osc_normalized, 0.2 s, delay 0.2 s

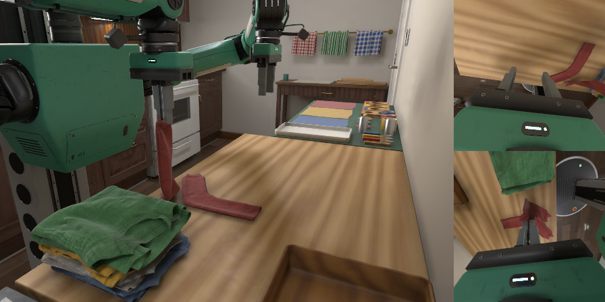R 408 -94 223, 0 0 -100, -100 1 0, 3. L 492 259 239, -1 -1 -100, 0 -100 1, 56. Base. Camera 773 -576 352, -41 85 -32, 90 43 -1

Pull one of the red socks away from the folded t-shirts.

[-0.098, 0.119, 0.094, 0.000, 0.000, 0.000, 1.00, 0.000, 0.000, 0.000, 0.000, 0.000, 0.000, -0.03, 0.000, 0.000, 0.000]
